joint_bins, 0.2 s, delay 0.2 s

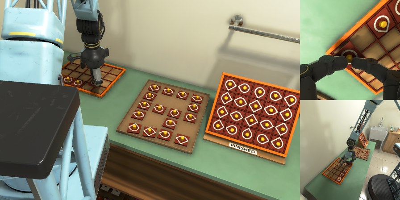R joints -4 41 0 115 6 20 -29, 663 53 62, 6 4 -100, 88 46 8, 6, tips 0 -17 158, 30 113 166, 0 12 160, -30 112 167. Torso joints 538. Camera -282 -245 772, 76 4 -64, 9 -100 4

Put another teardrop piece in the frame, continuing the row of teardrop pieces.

125 132 128 125 129 127 131 0 128 128 128 128 128 128 128 128 128 128 128 128 128
